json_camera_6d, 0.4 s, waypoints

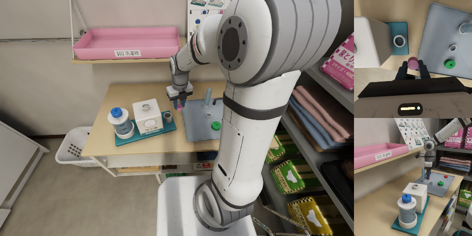R 12 -63 686, 0 62 79, 92 -31 24, 30. Camera 1443, 0 -62 -78
{"arm": {"position": [0.012, -0.063, 0.686], "rotation": [-0.388, -0.726, 0.567, 0.922, -0.305, 0.240], "gripper": 0.030}}

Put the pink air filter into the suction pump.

{"arm": {"position": [-0.104, -0.084, 0.653], "rotation": [-0.698, -0.565, 0.441, 0.717, -0.545, 0.435], "gripper": 0.001}}
